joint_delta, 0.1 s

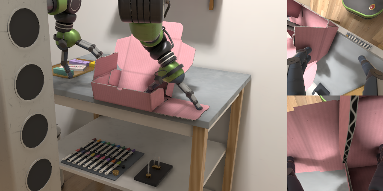R joints -23 8 64 -37 -89 -56, 469 -132 757, 8 0 -100, 5 100 1, 126, tips 0 -103 126, 12 102 129, -12 102 129. L joints 0 -12 104 -11 -92 -68, 417 186 857, 25 -43 -87, -30 82 -49, 121, tips 0 70 145, 12 -67 147, -12 -70 147. Torso joints 742. Base. Camera -512 -556 1170, 83 45 -34, 48 -88 2

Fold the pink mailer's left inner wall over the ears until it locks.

R495508469489506514500t500506505i500490506m500501499 L486538454538566403479t500487500i500510499m500513500 T499 B500500500
